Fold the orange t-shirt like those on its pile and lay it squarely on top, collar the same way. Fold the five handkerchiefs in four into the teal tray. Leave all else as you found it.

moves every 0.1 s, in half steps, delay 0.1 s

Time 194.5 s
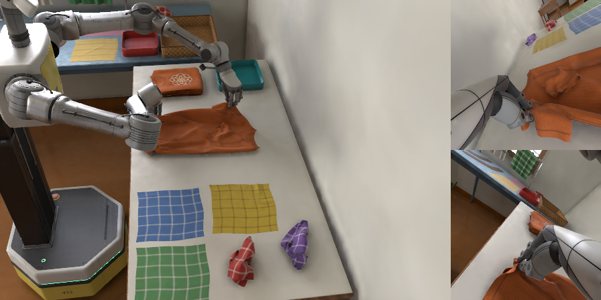C543 R431810640499600509497491600000t517542634i526554636m506553636r489551632e441738526 L515802651503600496438505579000t517460635i526445636m506446636r489449631e420728700

R498490482506500499500t506544474 L498480464496498499500t507451471
R498492482504500501500t506544474 L500482466498498496500t507451471
R498494484504500501500t506544474 L498486470498498496500t507451471
R499494490t506544474 L498488480t507451471
Rt506544474 L497494490t507451471
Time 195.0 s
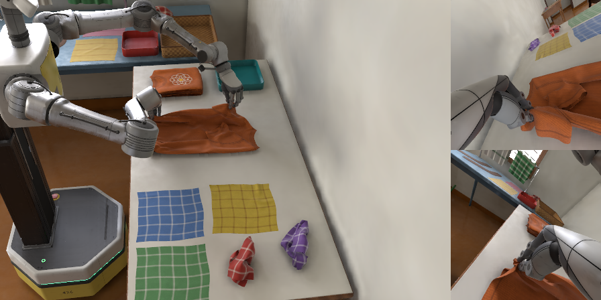C543 R431808636499599514497486599000t517542634i526554636m506553636r489551632e439739519 L516797642506600493437509577000t517460635i526445636m506446636r489449631e420725699

Rt506544474 Lt507451471
Rt506544474 Lt507451471
Rt506544474 Lt507451471
Rt506544474 Lt507451471
Rt506544474 Lt507451471
Rt506544474 Lt507451471
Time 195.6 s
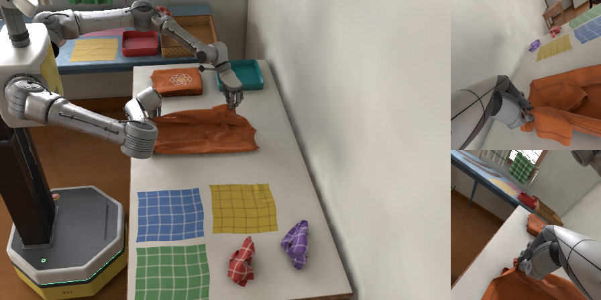C543 R432808635499599514497486599000t517543634i526554636m506553636r489551632e439739518 L516797641506600492437510577000t517460635i526445636m506446636r489449631e421725699

Rt506544474 Lt507451471
Rt506544474 Lt507451471
Rt506544474 Lt507451471
R498500496502500500500t506544474 L495498495t507451471
R497500492504500500500t506544474 L497500488t507451471
R497500488506500499500t506544474 L498504480502498500500t507451471
R498502484508500499500t506544474 L499508472502498502500t507451471
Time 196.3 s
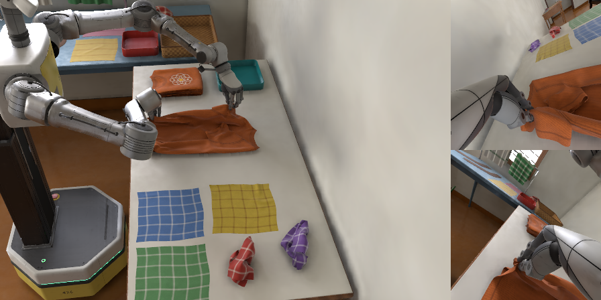C543 R431808634499599516497484599000t517543634i526554636m506553636r489551632e438741516 L516797640506600493437510577000t517460635i526445636m506446636r489449631e421725698

R498502482510500499500t506544474 L498510470t507451471
R498502484510500501500t506544474 L499510472502498500500t507451471e509504473
R498504486510500501500t506544474 L497512474502498500500t507451471e509504473
R496504484510500499500t506544474 L497512474t507451471e510510471
R496504484510500499500t506544474 L497514474502498502500t507451471
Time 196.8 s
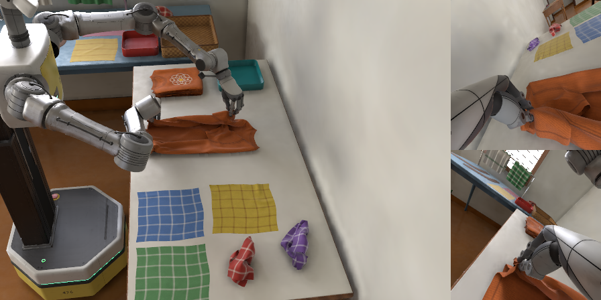C543 R432809630499597525497475597000t517543634i526554636m506553636r489551632e434746508 L516801632505600494436508576000t517460635i526445636m506446636r489449631e424725691

R498506486510500501500t506544474 L497514476t507451471
R498506486508500501500t506544474 L497516478502498502500t507451471
R497506488508500501500t506544474 L497518478504498501500t507451471
R497508488510500501500t506544474 L498518480504498501500t507451471
R498510486510502499500t506544474 L497520478504498501500t507451471
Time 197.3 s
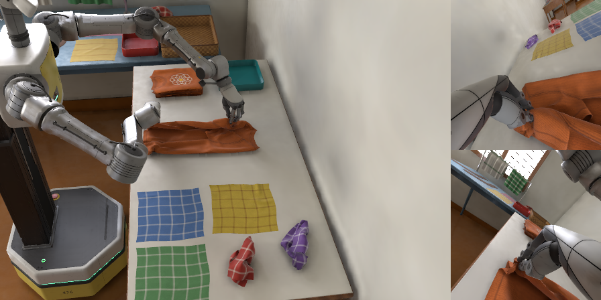C543 R431810627499595532497468595000t517543634i526554636m506554636r489551632e430750502 L516806626503600497434505575000t517460635i526445636m506446636r489449631e425727686

R499510488510500499500t506544473 L498522480502498502500t507451471
R497510488510500501500t506544473 L498522480502498502500t507451471
R499510490508500501500t506544474 L498520486502498502500t507451471
R499508492506500499500t506544474 L497516488502498502500t507451471
R498506496504500500500t506544473 L495508493t507451471
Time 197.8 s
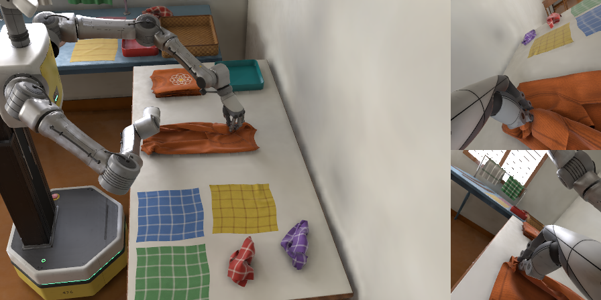C543 R431813624499591541497459591000t517543634i526554636m506554636r489551632e424757496 L517812621500600499433501574000t517460635i526446636m506446636r489449631e427732678

Rt506544474 L496502499t507451471
Rt506544473 Lt507451471
Rt506544474 Lt507451471
Rt506544474 Lt507451471
Rt506544474 Lt507451471
Rt506544473 Lt507451471
R497498504t506544473 L494498503t507451471
Rt506544474 Lt507451471
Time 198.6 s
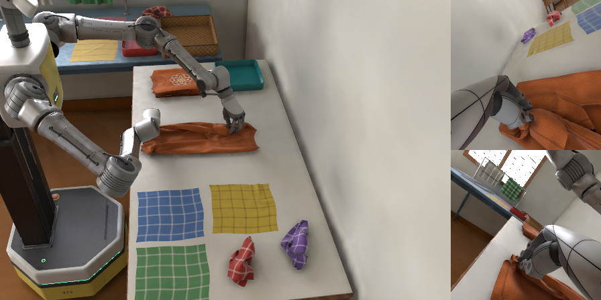C543 R431814623499591542497458591000t517543634i526554636m506554637r489551632e424757496 L517813620500600500432500574000t517460635i526446636m506446636r489449631e427732677

Rt506544474 Lt507451471
Rt506544474 Lt507451471
Rt506544474 Lt507451471
Rt506542474i491473485r500501500 Lt507453473i492527486m499514492r500499500
R498500496t503528486i495486493m500495495r500508501 L496498497t504468485i496515493m500504496r500492501
R497498494t499500497i499507499m501514500r500518501 L497498492t499496496i499493499m500487500r500480502
R497498492t497481500i500517499m500522499r500523501 L497498490t497515499i499482500m499481500r500479501
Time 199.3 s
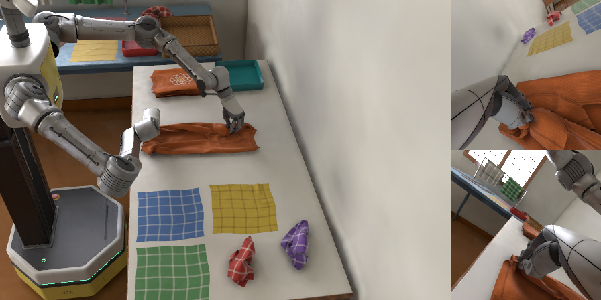C543 R431814623499591542497458591000t517544634i526555636m506554637r489553632e424757496 L516813620500600500432500574000t517460635i527446636m507445636r489447631e427732677

R499498492t496477501i500522500r500515499 L497498488t497521499i496481499m499483499r500486499
R499498492t496478502i499520500m500514499r500510499 L497498490t496522501i498478499m500485500r500490498
R499498492t499492501i499509500m500505500r500506499 L497498490t499509500i499489500m500493500r500493499
R499498492t500499500i500501499m500502500 L497496490t500501501i500496501r500495500
R499498494i500498500 L497496490
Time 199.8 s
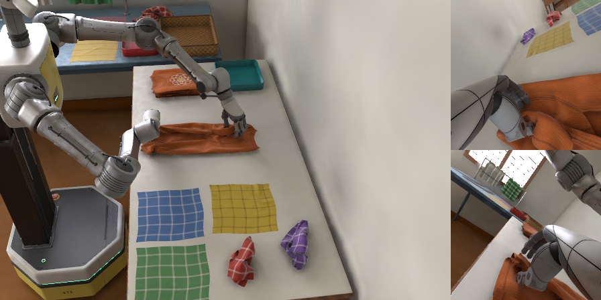C543 R431814621499591542497458591041t514522634i525580635m506578635r489576632e423756494 L517814617500600500432500574042t514479634i524420635m506422635r489423631e427733675

R497498494 L497496490t500498500i500502500
R497498492 L497498490
R499498492 L497498490
R499498494 L497498490
R499498494 L497496490e504502479
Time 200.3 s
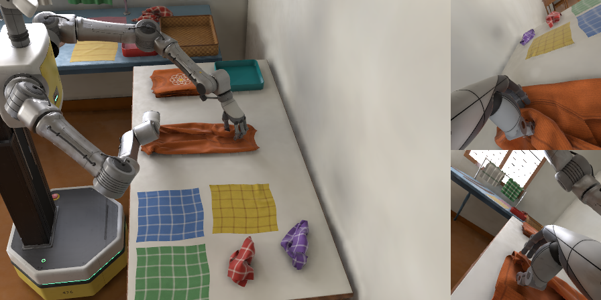C543 R431814619499591542498458591039t514523634i525578635m506578635r489579631e423754492 L517814614500600500433500574039t514477634i524422635m506422635r489421631e427733672

R499498492 L495496491
R497498492 L495496491
R497498494 L497496490
R498498498
L496498500
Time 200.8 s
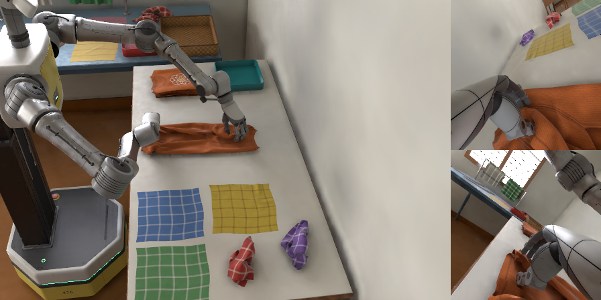C543 R432813616499591542498458591039t514523634i525578635m506578635r489579631e422753490 L517813611500600500433500574039t514477634i524422635m506422635r489421631e428733669

hold
hold
hold
R498496500 L496496500
R498480498494504501500 L496486499500498500500
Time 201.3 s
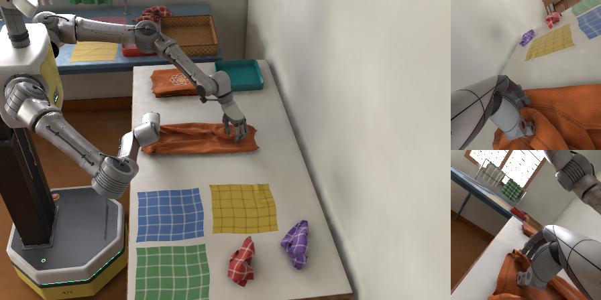C543 R432813616499591542497458591039t514523634i525578635m506578635r489579631e422753490 L517814611500600500432500574039t514477634i524422635m506422635r489421631e428733669

R498462496490506499500 L496474497
R499448492486508500500 L496462497500496500500
R501444490482512500500 L496454497500496500500
R502452486484516502500 L496454497500496500500
R502464484490522503500 L496460499500494500500
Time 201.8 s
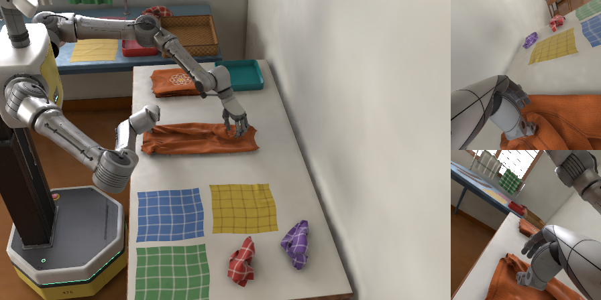C543 R432802614502595531505469595039t514523634i525578635m506578635r489579631e424745489 L517805610500600500430500572039t514477634i524422635m506422635r489421631e428727670

R506470483495524505500 L496466500500490500500e502472498
R508474481495526505500 L494472503500488500500e501468496
R510474481492526503500 L493476507500486500500
R512476482492526503500 L491476509500484500500
R514476482494524503500e499484494 L488478514500484500500
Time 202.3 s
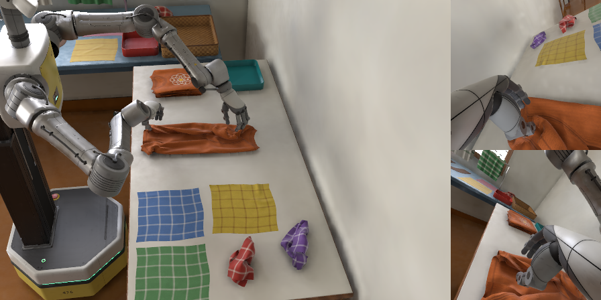C543 R435795608504597524529476593039t514523634i525578635m506578635r489579631e421744485 L517798610500600500423500564039t514477634i524422635m506422635r489421631e428717672

R516478480495524505500e499480492 L486478516500484500500
R519480477493526505500 L482478518500484500500
R521480475492526503500 L480480521500484500500
R523480475492524503500 L479482527500484500500
R525482477492524503500 L477482529500484500500
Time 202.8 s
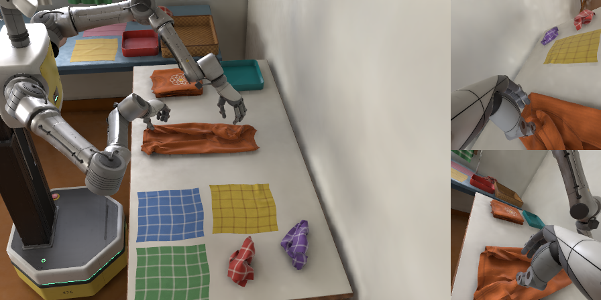C543 R441789601505598517551482584039t514523634i525578635m506578635r489579631e420741483 L513792615500600500414500551039t514477634i524422635m506422635r489421631e427706675

R527484476494526503500 L476484533500484500500
R529484474494526503500 L472486534500484500500
R533486472493526505500 L470486536500484500500e488482532
R535488472493526505500 L471486540500484500500e486482534
R537488469492524503500 L469488544500484502500
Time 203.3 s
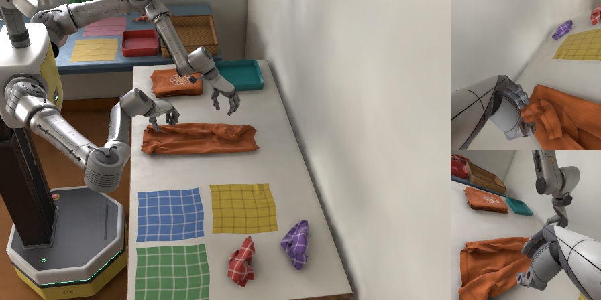C543 R451785592504599510573490568039t514523634i525578635m506578635r489579631e420735481 L506788625501600501407500536039t514477634i524422635m506422635r489421631e422698687

R537488469492524503500 L467490546500484502500
R539492469492526503500 L466492549500484500500
R542492469492526503500 L464492551498484500500
R544494466492526503500 L462494555498484502500
R544494466494524503500 L462496555500484502500e477490539
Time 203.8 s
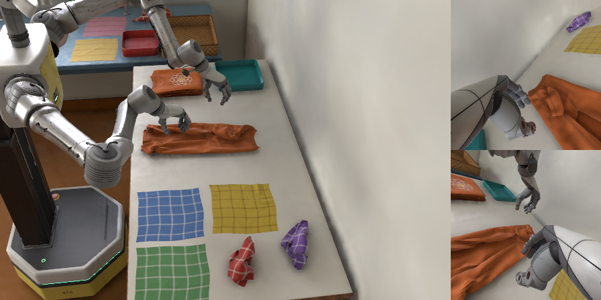C543 R461784583502600504586497551039t514523634i525578635m506578635r489579631e420731481 L499786637501600500402501522039t514477634i524422635m506422635r489421631e417696699

R539496471494520503500 L467498546502488502500
R528496478496516502500e507488507 L474498535500490502500
R515498488 L486498520
R504498498498502498500
R498498500
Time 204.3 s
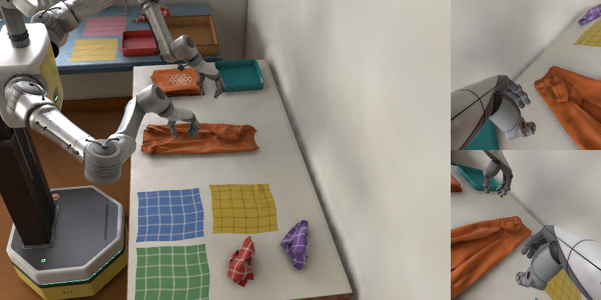C543 R469783577500600500592500538039t514523634i525578635m506578635r489579631e421728481 L493786646500600500401500513039t514477634i524422635m506422635r489421631e412694708

L498498500
hold
hold
R515500508 L505502495
R536500516500498500500 L515508488500502498500
R555504521 L526516483500504498500
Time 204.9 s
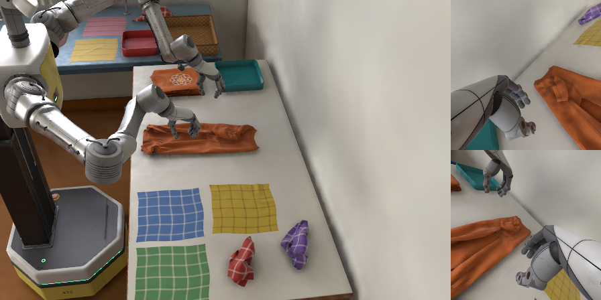C543 R470783578500600500592500538039t514523634i525578635m506578635r489579631e421728482 L493786646500600500401500513039t514477634i524422635m506422635r489421631e412695707

R566508526502496498500 L532520480500504498500
R570510528 L534520480500504498500
R568512528502498498500e530510545 L532522478500504496500
R564518528502496498500 L530524478
R560522527500496496500 L528524480500504498500
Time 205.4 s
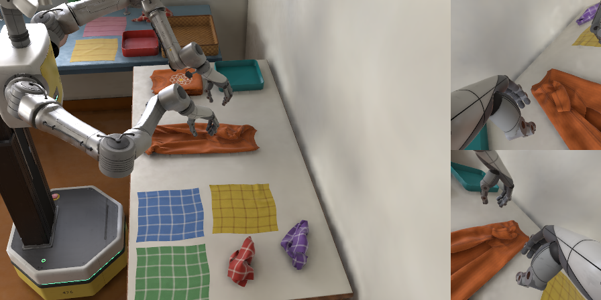C543 R488786585500600500591500541039t514523634i525578635m506578635r489579631e429731492 L502792640501600500401501517039t514477634i524422635m506422635r489421631e418701700

R560524527501496496500 L528524480500504498500
R557526525501496496500 L528526480500504496500e520532463
R554528526 L528526480500504496500
R552528526501498496500 L526526481500504496500
R551530524501496496500 L526528481
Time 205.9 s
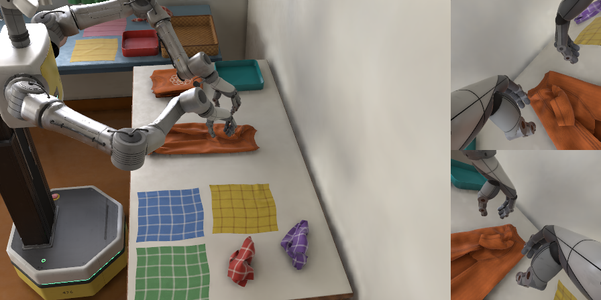C543 R505794592501600501590499544039t514523634i525578635m506578635r489579631e435736504 L511799634502600500402502520039t514477634i524422635m506422635r489421631e423708691

R549534522 L526530481
R549540524e517522560 L526532479
R548546526 L524534481
R539552521 L517536488
R524558515 L505538495
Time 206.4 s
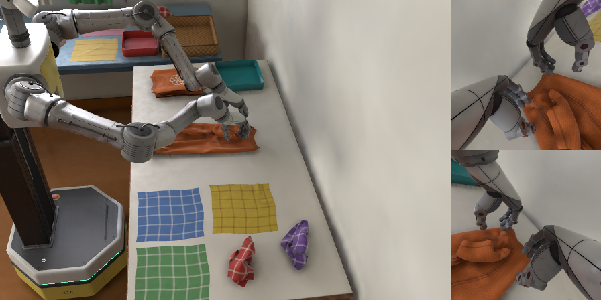C543 R520804599502600501589498546039t514523634i525578635m506578635r489579631e439741518 L519808629503600499402503521039t514477634i524422635m506422635r489421631e427718681

R511552507 L498532498
R500540502 L496524500
R496522500 L496512500
R496508500
L496500500
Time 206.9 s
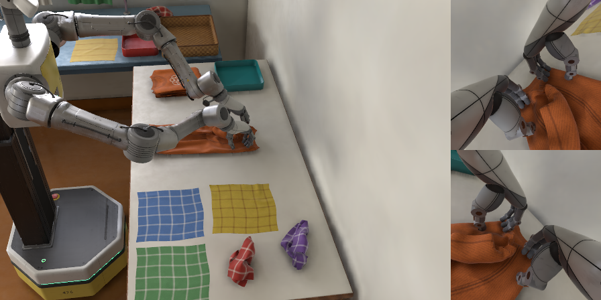C543 R523817601502600501589497546039t514523634i525578635m506578635r489579631e439749525 L520816628503600499402503521039t514477634i524422635m506422635r489421631e427725679

hold
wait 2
R498498500
R498502500 L496500500
R498504500 L496502500
R498506500
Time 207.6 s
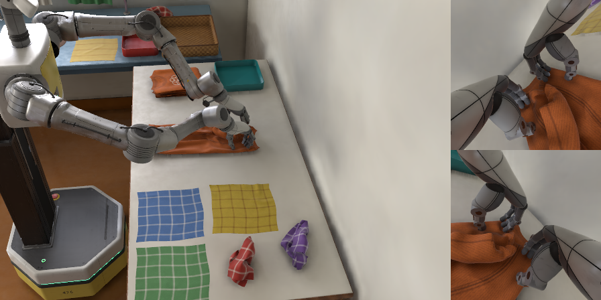C543 R524817601503600501589497546039t514523634i525578635m506578635r489579631e439749525 L520817628503600499402503521039t514477634i524422635m506422635r489421631e427726678

R498506500 L496502500
R498508500t500501500 Lt500500501
hold
hold
hold
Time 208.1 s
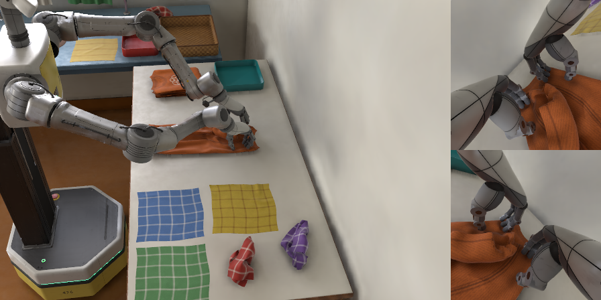C543 R524818601503600501589497546039t514522634i525578635m506578635r489579631e439750526 L520817628503600499402503521038t514476635i524422635m506422635r489421631e427726678

Rt500502501 Lt500501500
Ri501501500
R498508498 L499502504
R497506494 L497502510t500502500
R497506490 L498502516
R499506488t500501500 L498502518
R498506486i499500500 L496502519
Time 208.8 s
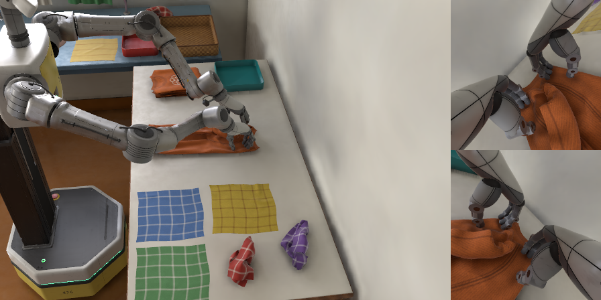C543 R524817600502600501589497546037t514525635i525579635m506578635r489579631e439749525 L520817630503600499402503521038t514476634i524422635m506422635r489421631e427726679

R498504486 L496502519
R498504486t500498500 L496500519
R499506488t499497500i500499500 L496502519t500503500
R499506488t499496500m501500500 L496502519
R498506486t499495500 L496500519
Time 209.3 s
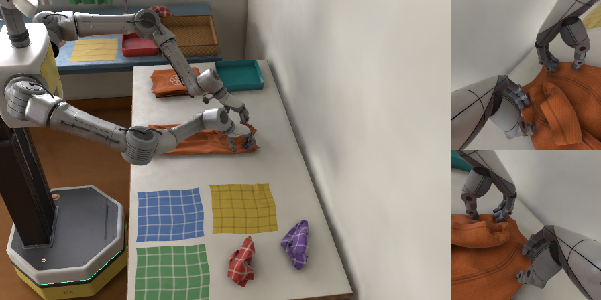C543 R524817597503600502589497546035t515527634i525578635m506578635r489579631e438749523 L519817634503600499402503521038t514476634i525422635m506422635r489421631e426726683

R498506486t499495500 L498502518i501500500
R496506486t499494500 L498500516
R497506488 L496500513t500499500
Rt499494501m499500500
hold
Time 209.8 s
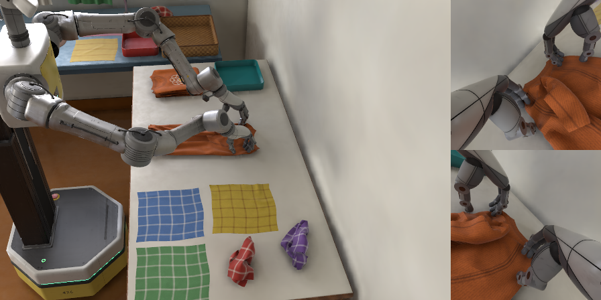C543 R524818595503600502589497546038t514524633i525578635m507578635r489579631e438749521 L519817638504600499402504521040t514478634i526421635m506422635r489421631e425726686

Li499501500
Rt499495501
hold
R498504496t500498501i500499500m500499500r500499500 L498496502t500498500i499502500m500501500r500501500
R498492496t500502500i500498500r500496500 L498484502t500495500i500503500r500504500
R500478496t501510498i499494499m500497499r500494500 L502468500500498500500t500499500i500501500r500501500
R506466499500504500500t501516496i499491498m500495498r500494500 L511458493500494500500
R516464502500508500500t501510498i500494499m500496499r500496500 L523460487500490502500
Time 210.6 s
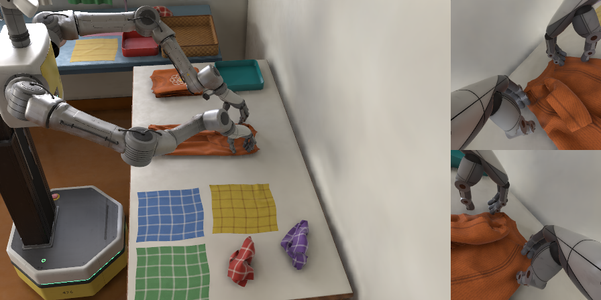C543 R524816594503600501589497546034t515526634i525575635m506577635r489575631e438748520 L520814638503600499402503521035t515474634i525424635m506423635r489424631e425724686

R531472504500510500500t499492502i501505501m500502501r500504500 L536474479502490502500
R539484507500510500500 L545486472502492500500
R527494505r500505500 L528496480
L505498493500498498500
hold
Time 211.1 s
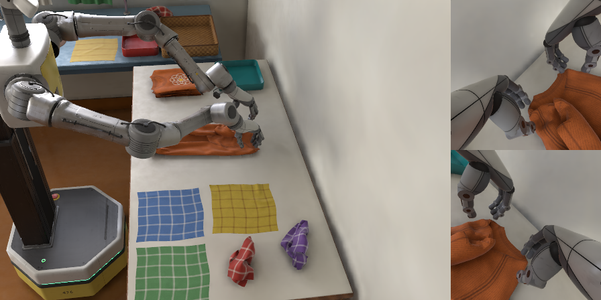C543 R532810595502600502592498539035t514526634i525576635m506577635r489577631e440745527 L529809633502600500401502514037t514476634i525423635m506423635r489423631e428723673

hold
hold
hold
R508504503 L503508494
R517510504 L511514489
